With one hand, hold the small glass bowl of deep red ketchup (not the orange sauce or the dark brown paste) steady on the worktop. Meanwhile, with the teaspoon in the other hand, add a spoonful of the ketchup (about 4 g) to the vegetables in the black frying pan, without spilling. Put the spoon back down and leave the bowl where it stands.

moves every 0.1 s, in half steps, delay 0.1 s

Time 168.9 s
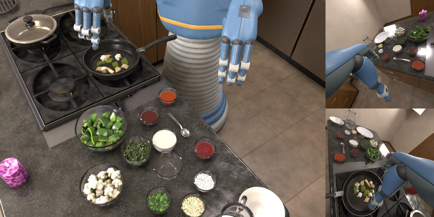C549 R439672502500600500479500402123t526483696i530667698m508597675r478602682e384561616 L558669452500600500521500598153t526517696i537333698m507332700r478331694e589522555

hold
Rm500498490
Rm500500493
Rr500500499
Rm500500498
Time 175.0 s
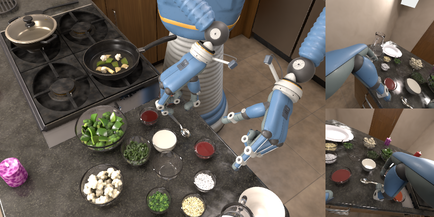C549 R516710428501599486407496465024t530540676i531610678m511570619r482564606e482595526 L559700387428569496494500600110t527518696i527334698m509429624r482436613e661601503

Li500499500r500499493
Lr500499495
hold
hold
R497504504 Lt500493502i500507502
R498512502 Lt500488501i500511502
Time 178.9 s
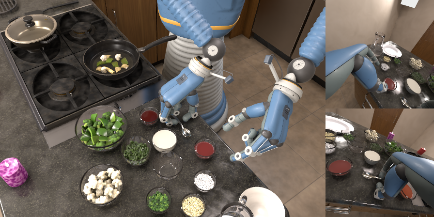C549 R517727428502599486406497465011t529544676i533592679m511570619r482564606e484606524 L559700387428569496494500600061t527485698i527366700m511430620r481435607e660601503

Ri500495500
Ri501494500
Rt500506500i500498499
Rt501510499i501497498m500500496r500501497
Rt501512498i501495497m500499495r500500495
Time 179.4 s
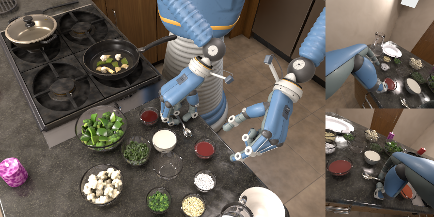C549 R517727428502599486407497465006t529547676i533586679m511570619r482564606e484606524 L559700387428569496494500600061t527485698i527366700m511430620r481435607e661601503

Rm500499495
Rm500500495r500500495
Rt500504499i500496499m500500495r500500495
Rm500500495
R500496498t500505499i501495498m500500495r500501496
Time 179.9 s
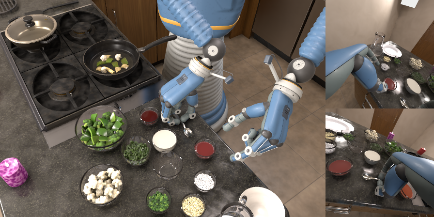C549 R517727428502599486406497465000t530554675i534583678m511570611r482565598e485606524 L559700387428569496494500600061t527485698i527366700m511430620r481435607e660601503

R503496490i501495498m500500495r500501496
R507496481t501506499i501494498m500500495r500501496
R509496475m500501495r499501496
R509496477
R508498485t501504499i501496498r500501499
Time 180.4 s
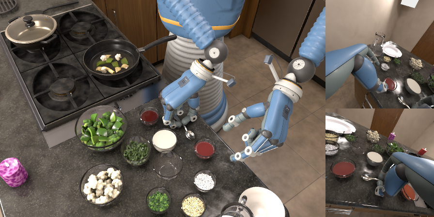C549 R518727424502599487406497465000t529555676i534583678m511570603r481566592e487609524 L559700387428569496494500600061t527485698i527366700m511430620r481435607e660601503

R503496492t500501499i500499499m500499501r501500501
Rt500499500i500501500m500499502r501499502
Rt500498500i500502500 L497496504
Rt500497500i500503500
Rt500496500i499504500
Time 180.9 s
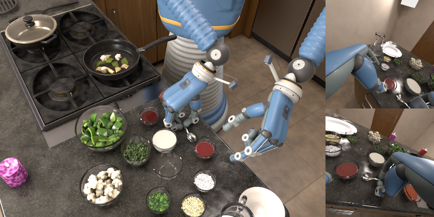C549 R519727422502599486406497465000t529553676i534585679m511570604r482566593e490611524 L559700387428569496494500600061t527485698i527366700m511430620r481435607e660601503

Rt500489500i498514500m500500507r500499506
Rt501491500i498517500m500500510r500499509
Rt500496500m500501508r500499509
Rm500501508r499500507
Rt500502500m500500506r499500505
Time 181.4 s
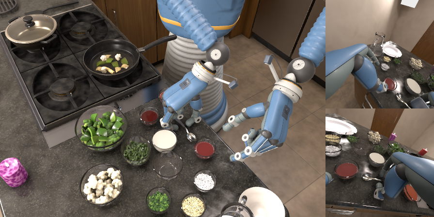C549 R519727422502599486407497465017t529543676i532603679m511570613r482564602e490611524 L559700387428569496494500600061t527485698i527366700m511430620r481435607e660601503

Rt500502500
R497496506t500503500m499500502
R497496510t500502500
R494496517m500500501
R490498527
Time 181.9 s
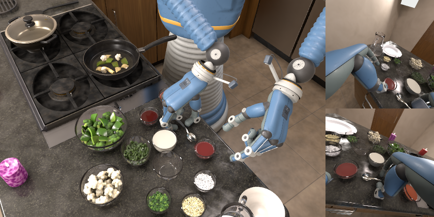C549 R519727422502599486407497465014t529547676i532603679m510570619r481565606e489611524 L559700387428569496494500600061t527485698i527366700m511430620r481435607e660601503

R486498532
R488498531
R491496525
R494496515
hold
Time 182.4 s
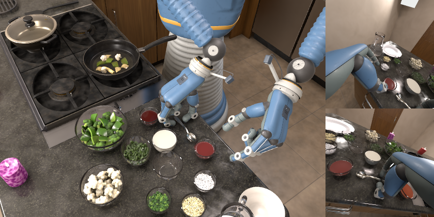C549 R517727428502599485407497465014t529547676i532603679m511570619r481565606e485606524 L559700387428569496494500600061t527485698i527366700m511430620r481435607e660601503

hold
hold
hold
hold
Rt500503500i500496500
Rt500504500i500495500
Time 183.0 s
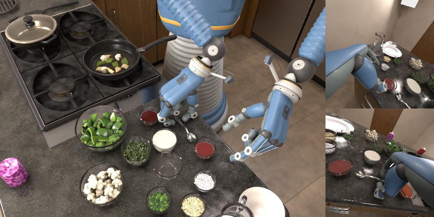C549 R517727428502599486406497465014t529547676i532603679m511570619r481565606e484606524 L559700387428569496494500600061t527485698i527366700m511430620r481435607e660601502

Ri500495500
Rt500503500i501495500
Rt500502500i501495500
Rt500502500i501495500
Rt500503500i500495500
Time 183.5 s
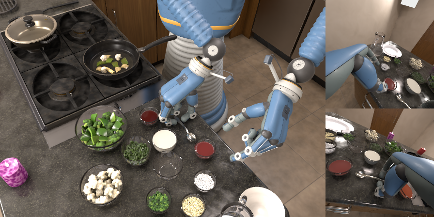C549 R517727428502599486406497465005t529552676i533595679m511570619r481565606e484606524 L559700387428569496494500600061t527485698i527366700m511430620r481435607e660601503

Rt500503500i500495500
Rt500504500i500495500
Rt500504500i501495500
Rt500504500i501494500
Rt500500499i500499499
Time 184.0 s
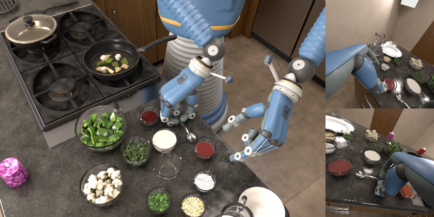C549 R517727428502599486407497465000t529556676i533589679m511570619r481565606e484606524 L559700387428569496494500600061t527485698i527366700m511430620r481435607e660601503

Rt500502499i500498498m500500498r500500498
Ri500498497m500500495r500500495
Rt501504499i501496499m500499495
Rm500499495r500500495
Rm500500495r500501496
Rr500501496
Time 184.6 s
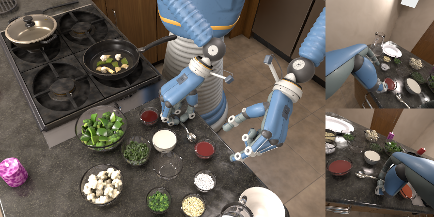C549 R517727428502599486406497465000t529556676i534587679m511569613r481565600e484606524 L559700387428569496494500600061t527485698i527366700m511430620r481435607e660601503

Rm500501496r500502497
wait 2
R497496504m500500501r500500501
R497492504r500499502
R498486502m500500502
R500478502t500504499i500496499
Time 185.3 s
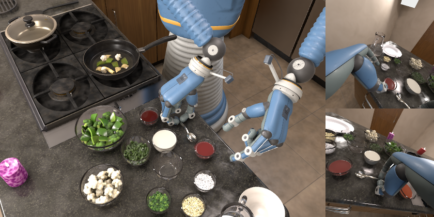C549 R517726428502599486407497465000t530557676i534587679m511570610r481566598e484606524 L559700387428569496494500600061t527485698i527366700m511430620r481435607e660601502

R499464504i500497499
R497452504t500504499m500500501
R497438504t501504499i501497498r500500501
R497434504i501496498
R497442504
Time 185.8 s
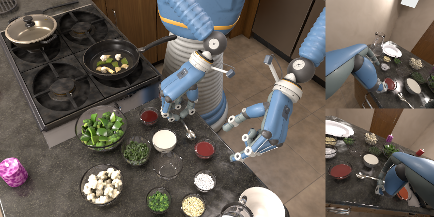C549 R517717428502599486407497465000t530559676i534586679m511570611r481566599e482598525 L559700387428569496494500600061t527485698i527366700m511430620r481435607e660601503

R497456504
R497476504
hold
hold
hold
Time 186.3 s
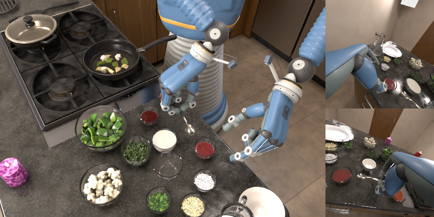C549 R517710428502599486407497465000t530559676i534586679m511570611r481566599e482595526 L559700387428569496494500600061t527485698i527366700m511430620r481435607e660601502

hold
R498490498500496502500
R499480492499490504500
R498464482497480508500
R499454476496472512500
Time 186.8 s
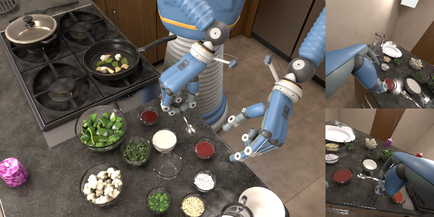C549 R517709427501599486408495461000t530559676i534586679m511570611r481566599e482595526 L559700387428569496494500600061t527485698i527366700m511430620r481435607e660601503

R498446469496466516500
R498442467496464516500
R498450466496464516500
R498458466496464516500
R498470466496464516500 L493502507
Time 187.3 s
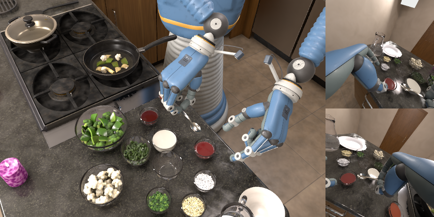C549 R516698419493598483423484438000t530559676i534586679m511570611r481566599e481587528 L559700387428569496494500600061t527485698i527366700m511430620r481435607e660601502

R498478466496464516500 L484510512
R498482466494462515500 L473520521
R498484467494462515500 L467528524
R498488467494462515500 L464534526500500500500
R498494467494464515500 L467534524
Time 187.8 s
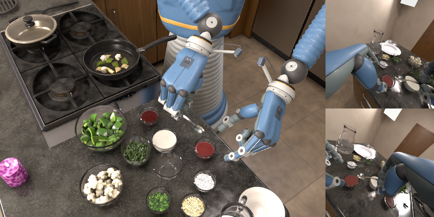C549 R516694410486597478447474420000t530559676i534586679m511570611r481566599e480584528 L554704390428569496494500600061t527485698i527365700m511430620r481435607e660604502

R498506467494464515500 L475528519
R498516467494464515500 L484518512
R498522469496464514500 L493508507
R496524471496466514500
R497518477495474509500
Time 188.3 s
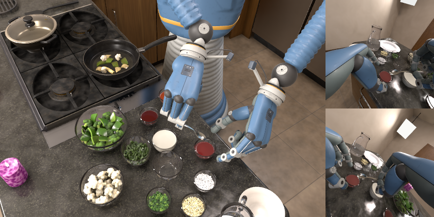C549 R516697401481594471475467409000t530559676i534586679m511570611r481566599e478585528 L550710392428569496494500600061t527485698i527365700m511430620r481435607e658609501

R496512485495482505500
R499504494496490501500
hold
hold
hold
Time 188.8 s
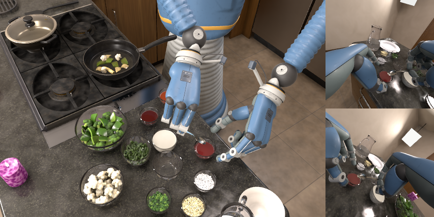C549 R516699398480592467487464407000t530559676i534586679m511570611r481566599e477588527 L550710392428569496494500600061t527485698i527365700m511430620r481435607e659609501

R497498504 L494500503
R497498504498500500500 L488508502
R497500504 L477518503
R497504504496500499500 L471526502
R499506506 L467526504
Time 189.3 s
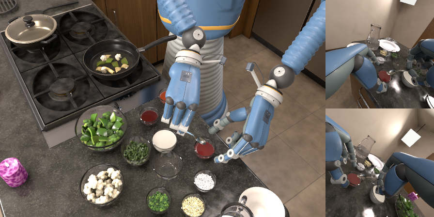C549 R515700398480592466487463408000t530559676i534586679m511570611r481566599e477588527 L548712392428569496495500600061t527485698i527365700m511430620r481435607e657610500

R499506506496500497500 L469522502
R499504506496500499500 L473516505
R499504506 L475510503
R499504506498500500500 L484504502
L490504503
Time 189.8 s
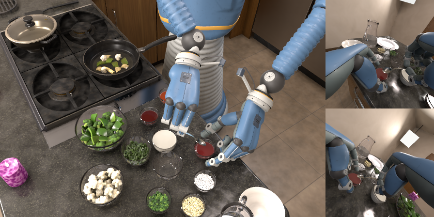C549 R516701398481591464487461409000t530559676i534586679m511570611r481566599e476589527 L542717392428569496495500600061t527485698i527365700m511430620r481435607e652615499

L494500503
L496498503
hold
Lt500495500i500504500
Li500505500
Lt500495500i500505500
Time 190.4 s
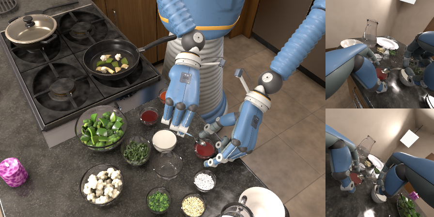C549 R516702398481591464487461409000t530559676i534586679m511570611r481566599e476590527 L541718392428569496494500600059t527483698i527367700m511430620r481435607e651616498

Lt500495500i500505500
Li500505500
R497496504498500500500 Lt500496500i500505500
Lt499496500i500505500
Lt499496500i500505500
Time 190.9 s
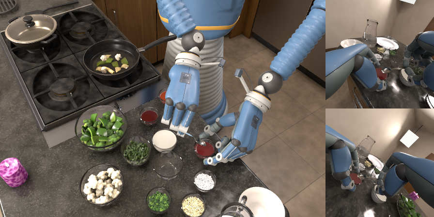C549 R516702398481591463487461409000t530559676i534586679m511570611r481566599e476590527 L541718392428569496494500600048t527477698i527375700m511430620r481435607e651616498

Lt500496500i500505500
Lt500499500i500501500
Lt500497500i500504500m500500498r500500498
Lt500494499i501507499m500501495r500500495
Lt500492499i501508499m500501495
Lm500501495r500500495
Lt500490499i500510499m500500495r500500495
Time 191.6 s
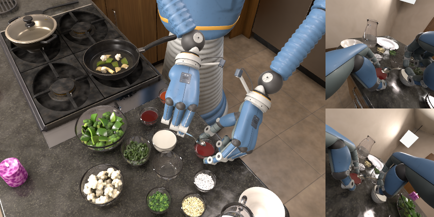C549 R516702398481591463487460409000t530559676i534586679m511570611r481566599e476590527 L541718392428569496494500600044t527475698i527379700m511431616r481435602e651616498

Li501510499m500500495
Lm500500495r500499496
Lm500500495r500499496
hold
R502498502503500506500 Lm500500495r500499496
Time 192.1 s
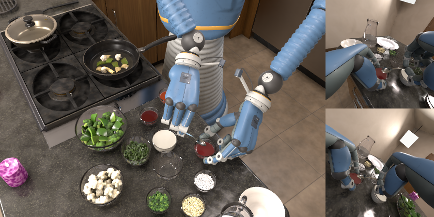C549 R516702398481591463487460409000t530559676i534586679m511570611r481566599e476590527 L541718392428569496494500600043t526474698i527379700m511431608r481434596e651616498

R506498501506502515500
R512498500509502525500 Lm500499497r500498497
R516496498510502532500 Lm500498498r500498498
R518500498510502532500
R518504500508502527500e554572491
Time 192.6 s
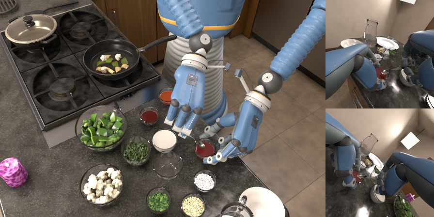C549 R517702397469590468491464407000t530559676i534586679m511570611r481566599e485592527 L541718392428569496494500600044t526474698i527379700m511430602r481432591e651616498

R514514502505500521500e536576491
R508520503e515572490
R502526502497500494500
R497528504493500479500
R494528503488500468500
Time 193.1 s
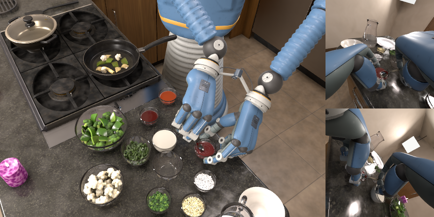C549 R520706397457586472495467406000t530559676i534586679m511570611r481566599e491601525 L541718392428569496494500600044t526474698i527379700m511429602r481432591e651616498

R493526505487498462500
R495520505489500462500
R497516506493500465500
R496510503497502463500
R490504503499504460500
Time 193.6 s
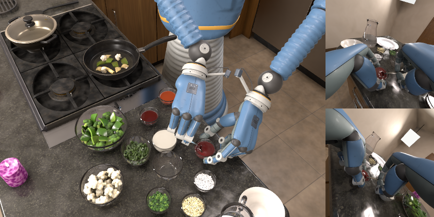C549 R520712396481592465485462409000t530559676i534586679m511570611r481566599e479601525 L541718392428569496494500600044t526474698i527379700m511429602r481432591e651616498

R485500504502506456500t502504498r500500499e441518502
R485496504504504456500e443514505
R485492506506504456500t502505498m500500498r500500498e441516506
R485488504506502456500
R485488506504502458500
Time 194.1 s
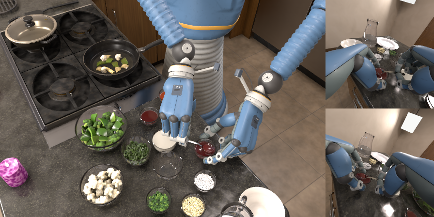C549 R520713396509594466471470409000t530559676i534586679m511570611r481566598e465601525 L541718392428569496494500600044t526474698i527379700m511429602r481432591e651616498

R485490506503500462500t502506497i501494497m500501498r500501498
R487492506503500464500
R489490505500500468500t502507497i501493497m500501497r500501497
R491494505501500478500t501505498i501494497
R493496505t499503500r500500499
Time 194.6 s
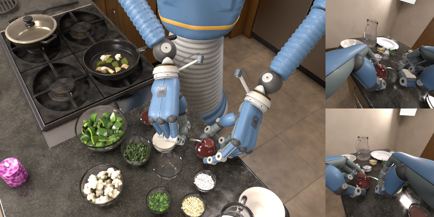C549 R519711397536588469464483408000t531561674i534585679m511571608r481567595e450605528 L541718392428569496494500600044t526474698i527379700m511429602r481432591e651616498

R497496506500500498500t498501500i500496498m500499501r500500502
R497496506501500504500m500499503r500499503
R497496506503500506500
R497496504503500508500t500502500i501497498m500500503r500499502
R497498504503502508500
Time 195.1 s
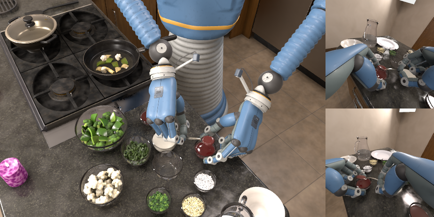C549 R519711397538587470464484408000t530561675i533585679m511570609r481566597e448605528 L541718392428569496494500600044t526474698i527379700m511429602r481432591e651616498

R499498506
R497496506
R493494505498500498500
hold
R495496505499500494500
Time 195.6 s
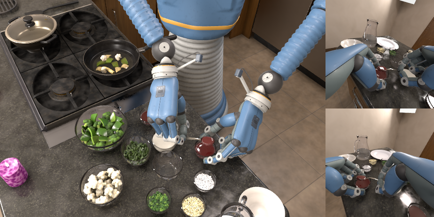C549 R519711397535589471463484408000t530561675i534585679m511570610r481566598e451603528 L541718392428569496494500600044t526474698i527379700m511429602r481432591e651616498

R497496506499500494500
R497496506499500494500
hold
R499498506500500500500
R499498506501500504500
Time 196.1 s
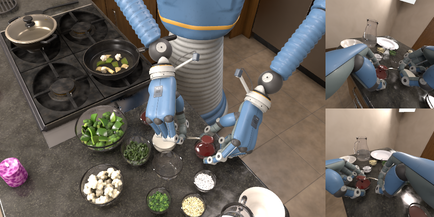C549 R518710397539587470463485408000t530561675i534585679m511570610r481566598e448604529 L541718392428569496494500600044t526474698i527379700m511429602r481432591e651616498

R499496506501500506500
R497488504t501503499m500500501r500500501
R497482506
R495480505
R497482506500500498500
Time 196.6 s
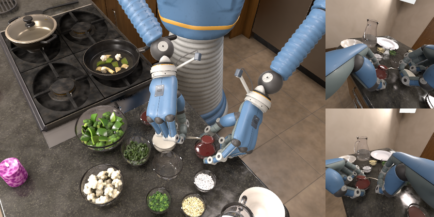C549 R518709397536588470463484408000t530561675i534585679m511570611r481566599e450602528 L541718392428569496494500600044t526474698i527379700m511429602r481432591e651616498

hold
hold
hold
hold
hold
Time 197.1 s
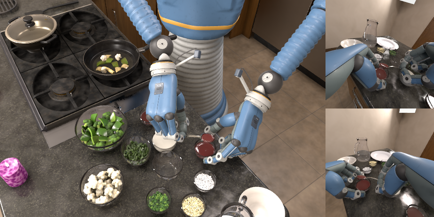C549 R518707397537588470463485408000t530561675i534585679m511570611r481566599e449601529 L541718392428569496494500600044t526474698i527379700m511429602r481432591e651616498

R497498506
hold
hold
hold
hold
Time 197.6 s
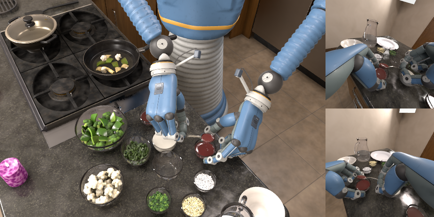C549 R518707397537588470463485408000t530562675i534585679m511570611r481566599e449601529 L541718392428569496494500600044t526474698i527379700m511429602r481432591e651616498

hold
R497498506t501503499i500496499m500500499r500500499
hold
R497498506498500500500 Lt502490499m500499499r500499499
R497498506494500501500
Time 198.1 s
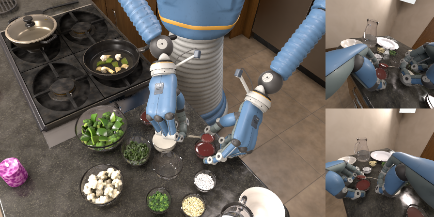C549 R518707397537588470463485408000t530562675i534584679m511570610r481566598e449601529 L541718392428569496494500600044t526474698i527379700m511429602r481432591e651616498

R497500508490500503500
R499502508481502504500
R499502506473502505500
R499502506467502504500
R499502506465502503500e478588501
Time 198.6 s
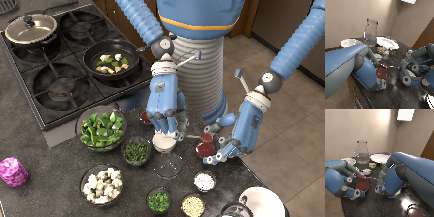C549 R518707397534586461463474411000t530562675i534584679m511570610r481566598e445606529 L541718392428569496494500600045t527474698i527379700m511428601r481431590e651616498

R497500504465502503500
R499500504469502504500t501504499i501496498m500500499r500501499
R500500502473500503500
R502498502480500501500
hold
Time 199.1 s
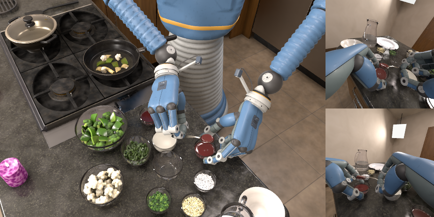C549 R518707396530575441463452420000t531562675i534584679m511570609r481567597e441620530 L541718392428569496494500600045t527474698i527379700m511428601r481431590e651616498

R497496504494500499500 Lt500490499
R497496504t502505498i501495498r500500499
hold
Rt502506497i501494497m500500498
hold
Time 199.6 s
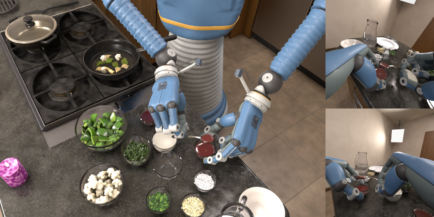C549 R518707396530572437464448423000t531562675i534583680m511570609r481567596e440623531 L541718392428569496494500600045t527474698i527379700m511428601r481431590e651616498

Rt501507497i501493496m500501497r500501498
hold
Rt501508497m500501497r500501497
hold
hold
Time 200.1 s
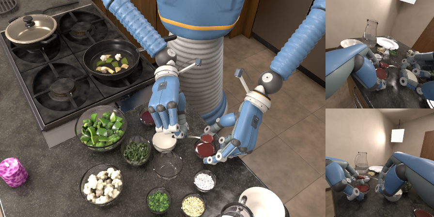C549 R518707396530572437464448423000t531562675i534583679m511571606r481568594e440623531 L541718392428569496494500600045t527474698i527379700m511428601r481431590e651616498

R498496502
Rt502508496i501492496m500500498r500500499
hold
R500496502
hold
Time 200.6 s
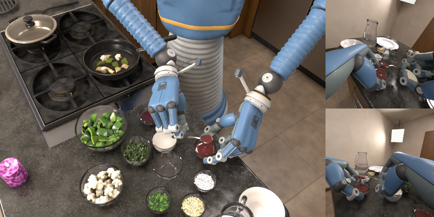C549 R518707396530572437464448423000t531563676i534583679m512571603r481568592e440623531 L541718392428569496494500600045t527474698i527379700m511428601r481431590e651616498

hold
hold
hold
hold
hold
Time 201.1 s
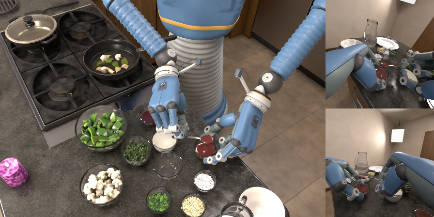C549 R518707396530572437464448423000t531563676i534583679m512571603r481568592e440623531 L541718392428569496494500600045t527474698i527379700m511428601r481431590e651616498

hold
hold
hold
hold
hold
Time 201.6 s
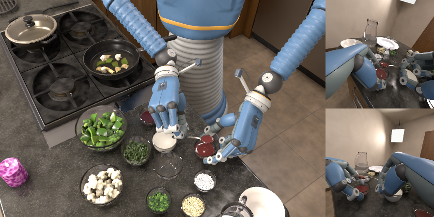C549 R518707396530572437464448423000t531563676i534583679m512571603r481568592e440623531 L541718392428569496494500600045t527474698i527379700m511428601r481431590e651616498

hold
hold
hold
hold
hold
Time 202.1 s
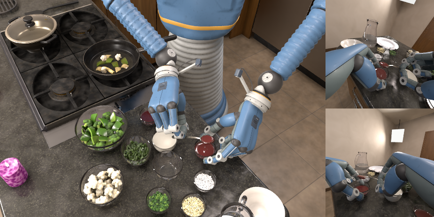C549 R518707396530572437464448423000t531563676i534583679m512571603r481568592e440623531 L541718392428569496494500600045t527474698i527379700m511428601r481431590e651616498

hold
hold
hold
R493492509e502512500
R488486517e489510505
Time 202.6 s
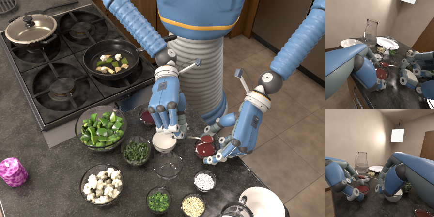C549 R518707396530572437464448423000t531563676i534583679m512571603r481568592e440623531 L541718392428569496494500600045t527474698i527379700m511428601r481431590e651616498

R476476527498500502500e477498509
R469472538497498504500
R457466551497496504500
R447464562497496504500
R434472572498496502500
